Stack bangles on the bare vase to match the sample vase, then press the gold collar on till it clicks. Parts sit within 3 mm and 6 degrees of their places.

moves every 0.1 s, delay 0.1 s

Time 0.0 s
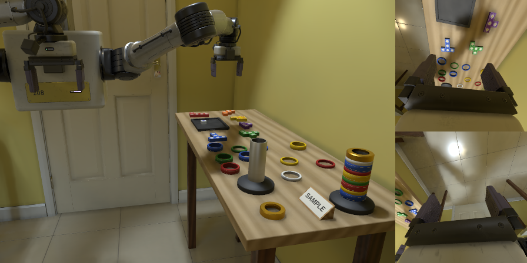C517 R417531431500600500402500479094e336496425 L529538555500600500598500520094e499492478

hold
B500496494
B500487479
B500477461
B501470449
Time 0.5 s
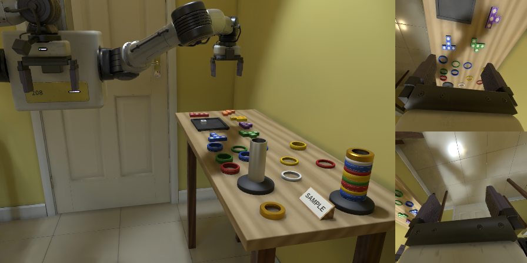C517 R411531429500600500401500483094e332496425 L527537549500600500599500517094e496492475

B502469448
B503474458
B502486477
hold
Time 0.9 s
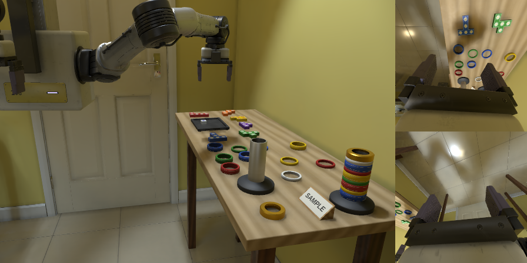C517 R383531421500600500400500497094e305496429 L514538524500600500600500503094e475492456

hold
hold
hold
hold
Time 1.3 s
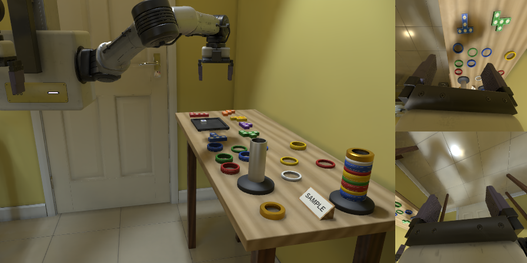C517 R385531422500600500400500497094e304496430 L516537525500600500600500503094e473492455

hold
hold
hold
hold
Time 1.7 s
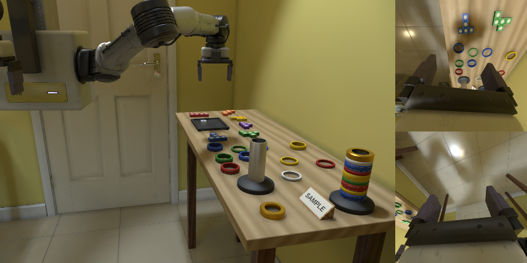C517 R384531422500600500400500497094e303496430 L516538524500600500600500503094e473492455

L501504499502505500478
L502507498504510500500
L503510496506515500500
L504511496507517499500
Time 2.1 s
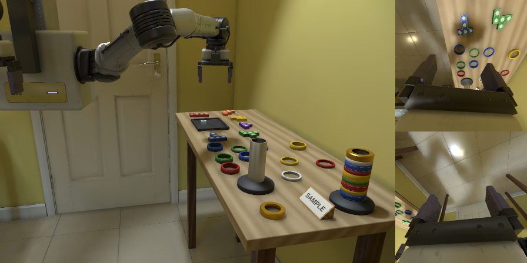C517 R384531422500600500400500497094e303496430 L516540524500600504600500494089e472493454

L504512496508518498500
L504512496508518498500
L504512495508518498500
L504512495507518497500
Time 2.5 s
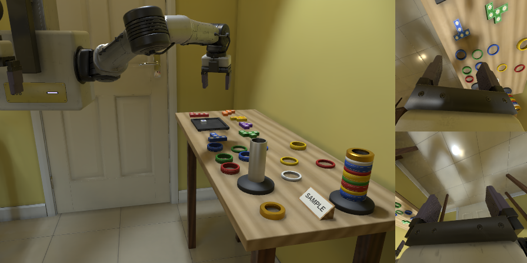C517 R384531422500600500400500497094e303496430 L518545522504599514595500468072e469496449

L503512494507518496500
L503513494507518496500
L503512494506518496500
L503512495506518495500
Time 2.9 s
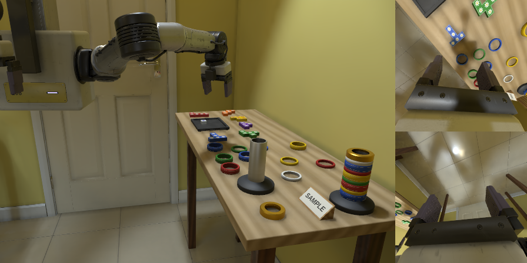C517 R384531422500600500400500497094e303496430 L519550520514597522583500445072e464500445

L503512494506518495500
L502512494506518495500
L502512494505518494500
L502512494504518494500
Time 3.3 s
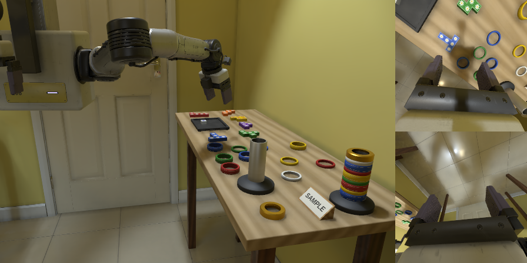C517 R384531422500600500400500497094e303496430 L520555517527593524566500425072e459503442

L503512494504518494500
L503512494504518493500
L501512494504518493500
L501512494503518493500
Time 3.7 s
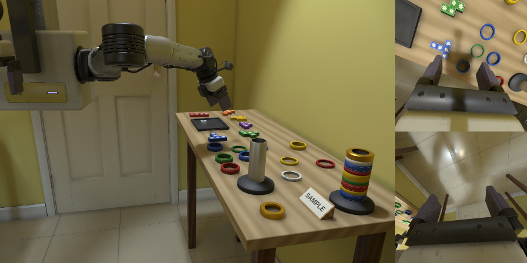C517 R384531422500600500400500497094e303496430 L521560515542589521544500410072e456506439

L501513493502518493500
L501513494502518492500
L501512493502518492500
L501512494501518493500
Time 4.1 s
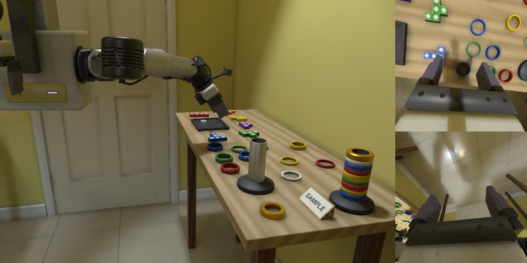C517 R384531422500600500400500497094e303496430 L522565512555583511520500402072e455513438

L500512494500518493500
L500512494500518492500
L500513494499518492500
L500513494499518493500e513521507
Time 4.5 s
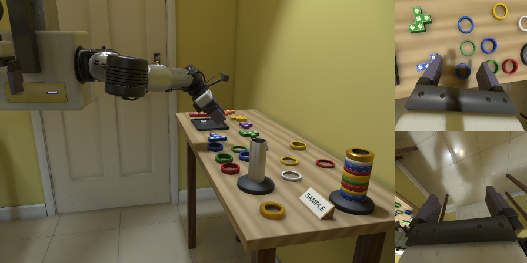C517 R384531422500600500400500497094e303496430 L522570509565576496494500400072e457523438

L500513495498518493500e516517508
L500512495498518492500
L500512495498518492500
L499513495497518493500e519518513
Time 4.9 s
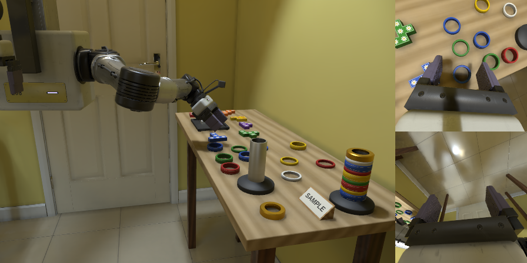C517 R384531422500600500400500497094e303496430 L522576507569568477468500405072e463531441

L499513495496518494500e525504516
L499513495496518494500e530489518
L500510496496516495500e530484519
L500508497497512496500e523490517
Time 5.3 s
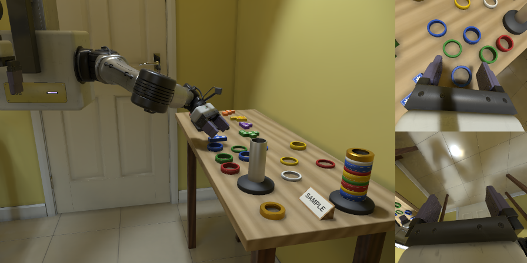C517 R384531422500600500400500497094e303496430 L522581505567560456445500416072e472534447

L499505498498507498500e513496511
Le505497504
hold
hold
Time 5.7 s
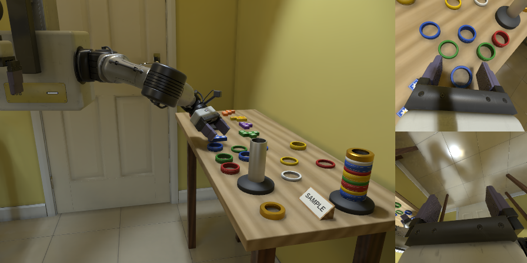C517 R384531422500600500400500497094e303496430 L521583504564557449438500421072e479531451

L495509498e502496502
L490518496e505490503
L490522496e510488509
L495520498500500500478e513487510
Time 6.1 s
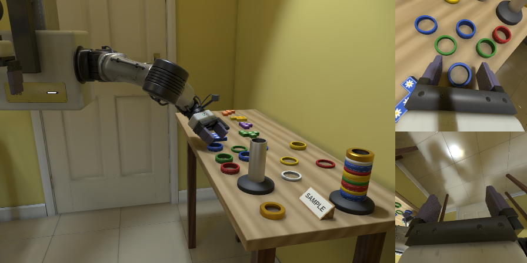C517 R384531422500600500400500497094e303496430 L519588503564557449438500421072e480529452

L500513500e512490511
L501508501e508494507
Le505495505
L499501500
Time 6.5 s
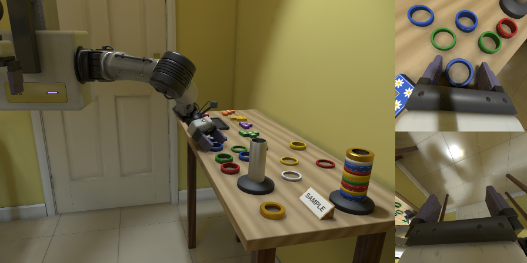C517 R384531422500600500400500497094e303496430 L518593503565557449438500421068e484525456

hold
hold
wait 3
L502487494500501500500e498481499
L504474486500503500500e492467495
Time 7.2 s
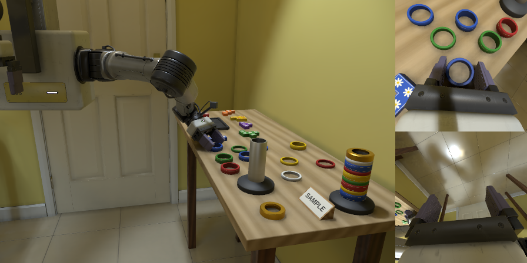C517 R384531422500600500400500497094e303496430 L518593503565557449438500421057e485524457

L509468472500505500500e478465484
L514471460500507500500e468471477
L515472453500508500500e464474477
L515473452500508500500e465476481
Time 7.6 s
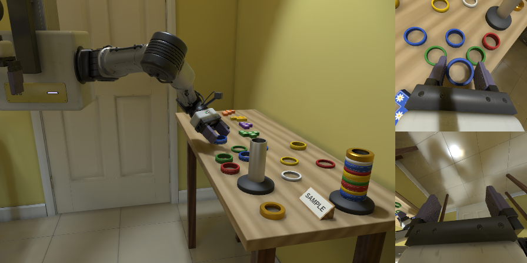C517 R384531422500600500400500497094e303496430 L522581493561558445433500426057e477511451

L515473453500509500500e468478485
L515473453500509499500e470480487
L515473453500508499500e473480491
L515473452500508500500
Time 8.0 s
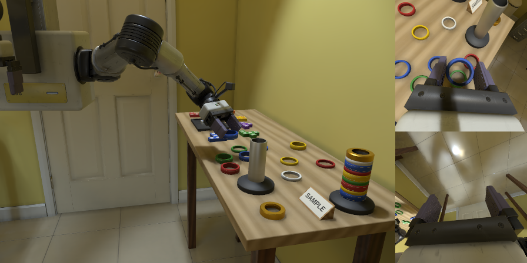C517 R384531422500600500400500497094e303496430 L528570473553558438424500435057e463502444

L516474452500508500500
L516475452500509500500
L516480451500509500500e490492498
L515486451499509500500e496495500
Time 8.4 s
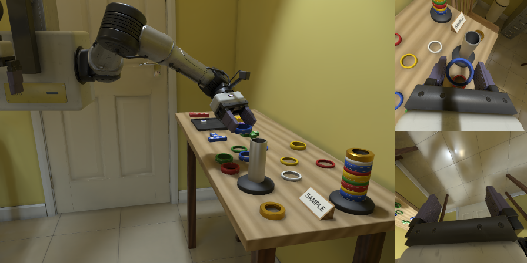C517 R384531422500600500400500497094e303496430 L535559453546558432417500444057e455496442

L513494456499508500500e499501499
L511501466500506500500e502508498
L506503482e502505499
hold
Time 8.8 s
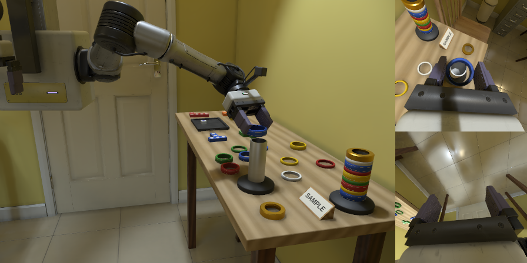C517 R384531422500600500400500497094e303496430 L541556435537558427411500454057e454496441

L500501501
hold
hold
hold
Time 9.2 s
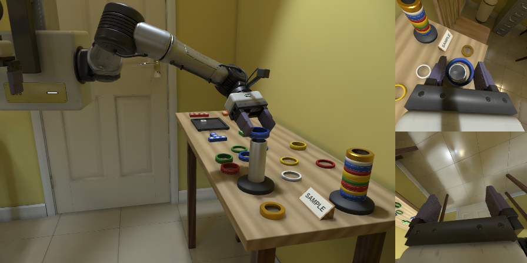C517 R384531422500600500400500497094e303496430 L541556434537558427411500454057e454496441

L501506500
L502512500
L502515500
L501516500
L500522500
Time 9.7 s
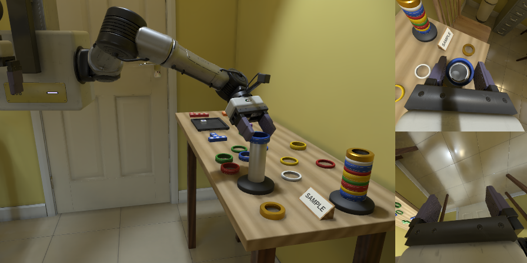C517 R384531422500600500400500497094e303496430 L542560434537558427411500454057e455499441

L500529500
L500532501e508519499
L500533501e509519500
L500533500e508520500
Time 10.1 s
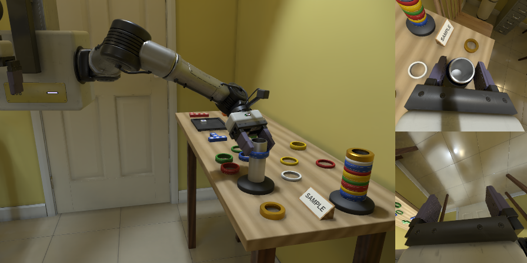C517 R384531422500600500400500497094e303496430 L542571434537558427411500455057e458506440

L500532500e507520500
L499528500
L500522500500500500515
L500513500
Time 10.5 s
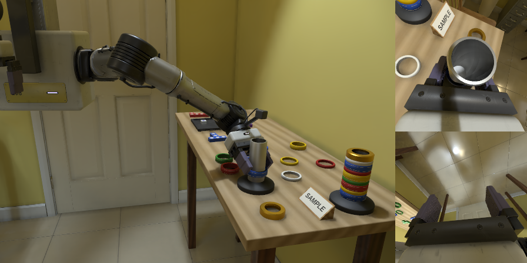C517 R384531422500600500400500497094e303496430 L542584434537558427411500454057e461514440

hold
hold
hold
hold
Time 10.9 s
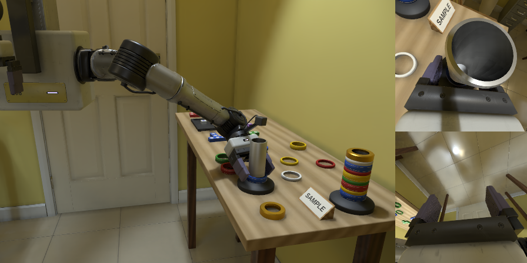C517 R384531422500600500400500497094e303496430 L542588434537558427411500454072e462517440

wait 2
L493496513
L489493528
L496492541500498500500e510493506
L510492545500495500500e519494511
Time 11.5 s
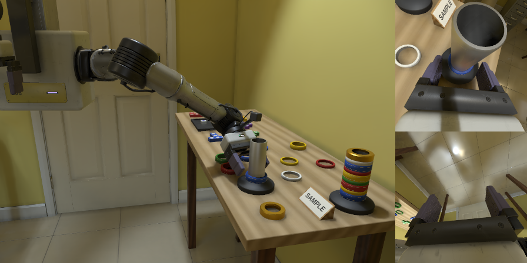C517 R384531422500600500400500497094e303496430 L539586441537558427411500454072e461516440

L528493542500491500500e527499516
L542495536500489500500e531504519
L548497532500489500500e533505522
L548498531500489499500
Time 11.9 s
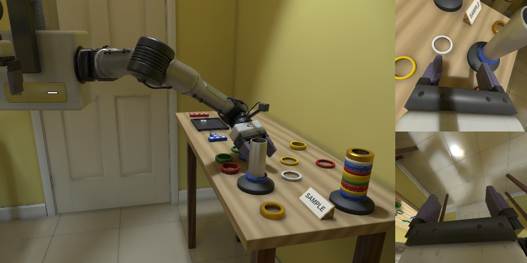C517 R384531422500600500400500497094e303496430 L552583457546558433418500443072e471515446

L548498531500488499500
L547497530500488500500
L541497526500490500500
L532498521500492500500
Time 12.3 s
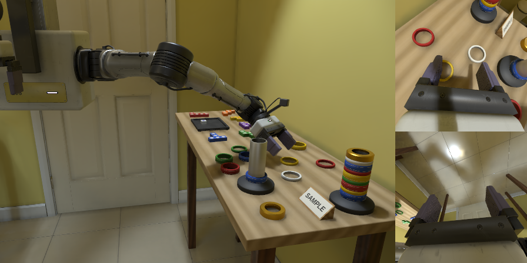C517 R384531422500600500400500497094e303496430 L571582470556558441428500431072e483518456

L518499512e510500511
hold
hold
hold
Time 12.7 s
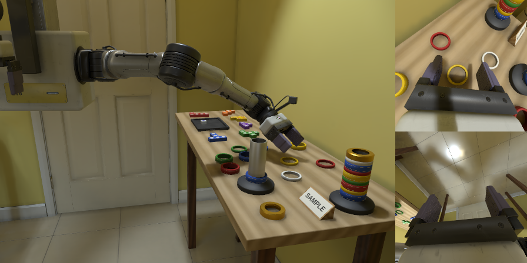C517 R384531422500600500400500497094e303496430 L577582475559558444431500427072e488519461

L500511499
L501522499
L500526500
L499522500500499499478
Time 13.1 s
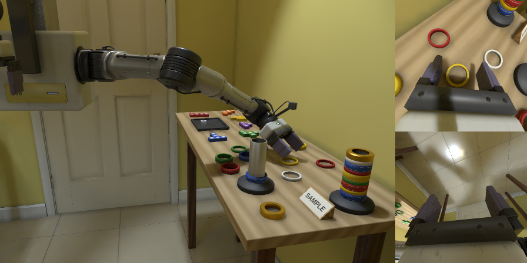C517 R384531422500600500400500497094e303496430 L578588474559557444431500427072e489522461

L500515500
L500508499500500500500
L500503500
hold
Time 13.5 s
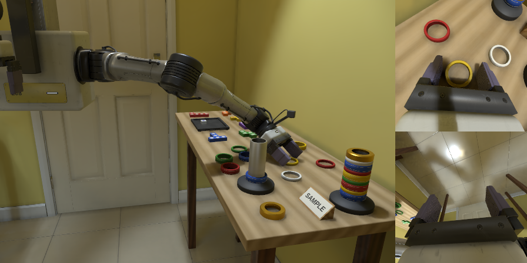C517 R384531422500600500400500497094e303496430 L577593474560557444432500427067e490526462

hold
hold
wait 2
L497487497500501500500
L493473492500502500500e491480491
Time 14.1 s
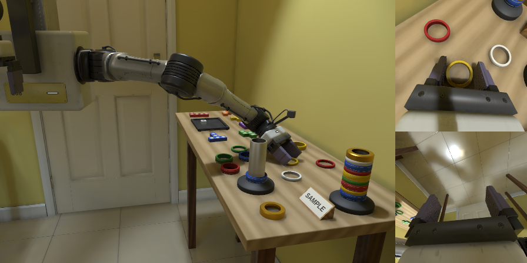C517 R384531422500600500400500497094e303496430 L578593474560557444432500427057e490526462

L487463483500504500500
L480462476500506500500
L476462471500507500500
L474462470500507500500
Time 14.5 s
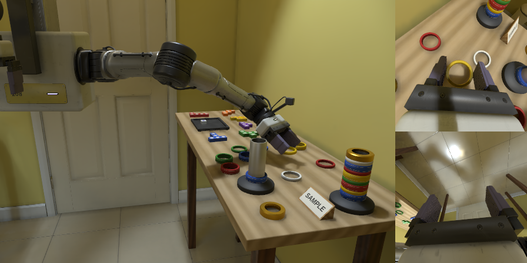C517 R384531422500600500400500497094e303496430 L572580468557557441428500431057e484517457

L474462470500507500500e472472482
L474463469500508500500
L473467467500508500500
L470474465500509500500
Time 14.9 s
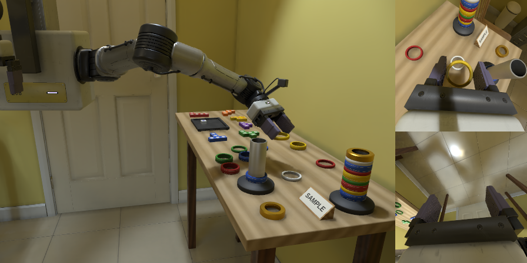C517 R384531422500600500400500497094e303496430 L562564456551557436421500438057e472506449

L467483462500510500500
L466492461500510500500e470490487
L470499465500508500500
L477502474500506501500
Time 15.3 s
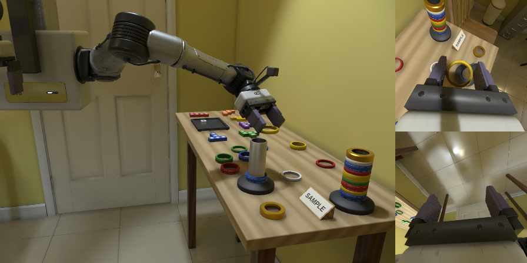C517 R384531422500600500400500497094e303496430 L548556440542557430414501449057e459500442

L488503486500504501500
L496501495
hold
hold
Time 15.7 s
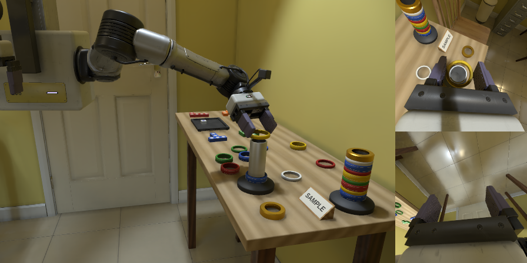C517 R384531422500600500400500497094e303496430 L542557433537558427411500455057e454500440

L500506500
L501511500
L501514500
L500514500
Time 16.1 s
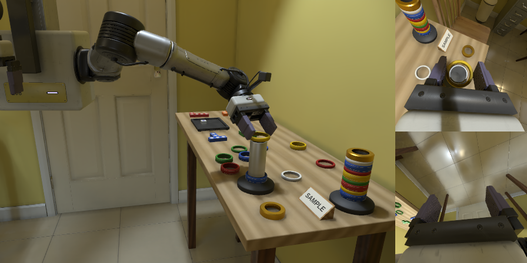C517 R384531422500600500400500497094e303496430 L542559433537558427411500455057e455501440

L500519500499500499500
L500524500
L500528500499500499500e508517500
L500529500e507516500
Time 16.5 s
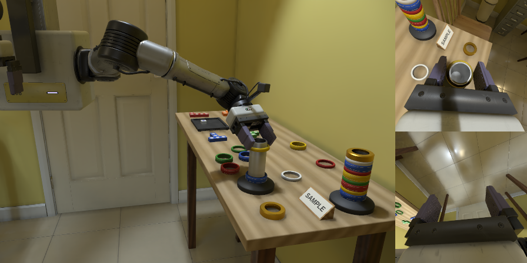C517 R384531422500600500400500497094e303496430 L542567433537557427411500455057e456507439

L500529500499500499500e506516500
L500527500498500499500
L500524501
L500519501499500500515
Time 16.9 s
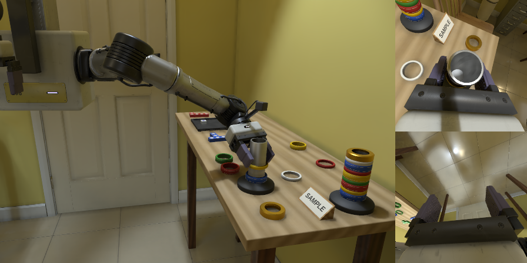C517 R384531422500600500400500497094e303496430 L542579433538555425411500455057e459514439

L500511500
hold
hold
hold
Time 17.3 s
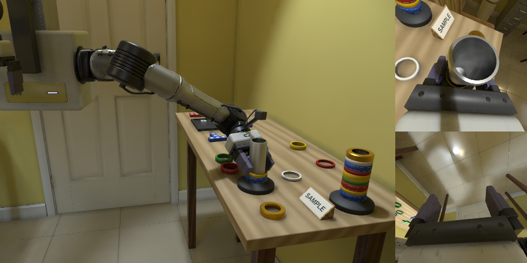C517 R384531422500600500400500497094e303496430 L543584433538554425411500455065e460517439

hold
hold
hold
L492498515
L483496530501498500500
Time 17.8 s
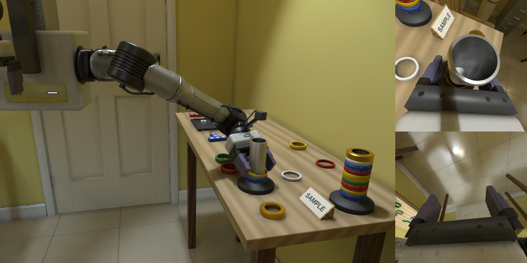C517 R384531422500600500400500497094e303496430 L542584433538554425411500455072e460518439

L475496543501494501500e494492498
L471497546502491501500e491489497
L472498542502489501500e491491497
L477499533502490501500e493494498
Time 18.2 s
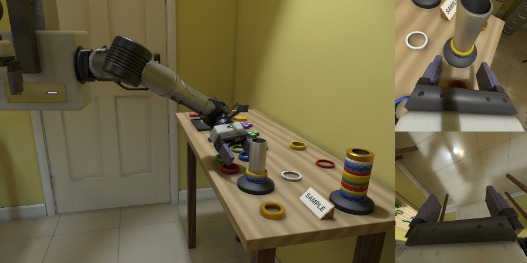C517 R384531422500600500400500497094e303496430 L532582451545556430416501446072e458515439

L487499518501494501500e495496498
L496500506
L500500501
hold
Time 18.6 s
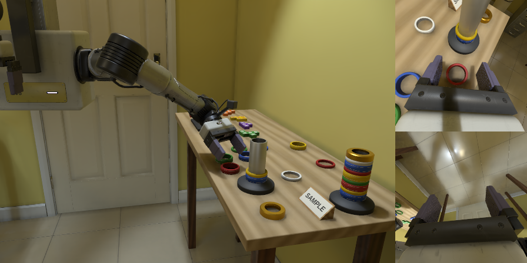C517 R384531422500600500400500497094e303496430 L527582457549557434420500440072e455513438

L500502500
L501511500
L501520501500499500500
L501524501
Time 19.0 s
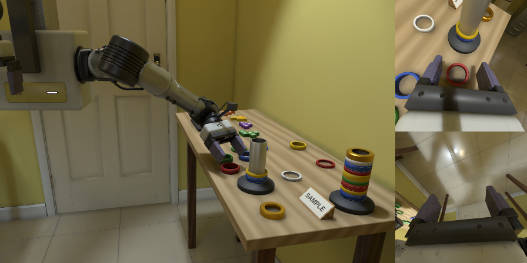C517 R384531422500600500400500497094e303496430 L527585457549557434420500440072e456514438

L500520500500500500478
L500514500e505509502
L500508500
hold
